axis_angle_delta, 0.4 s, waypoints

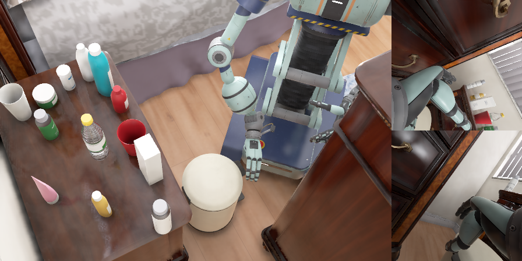R 502 -89 409, 61 14 -78, 76 17 63, 68, tips 15 5 124, 21 88 126, 4 88 125, -13 88 122. L 448 36 825, 34 -94 7, -92 -31 26, 96, tips 15 12 123, 21 -106 124, 4 -106 125, -13 -107 122. Camera 1222 -145 2029, -45 -12 -88, -30 95 2

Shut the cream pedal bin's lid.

right position: 1.4 1.2 1.1; rotation: -0.06 1.00 -0.06 2.1; gripper: 6.8; thumb: 0.0 0.0 0.0; index: 0.0 -0.1 0.0; middle: 0.0 -0.1 0.0; ring: 0.0 0.0 0.0
left position: 0.0 0.0 0.0
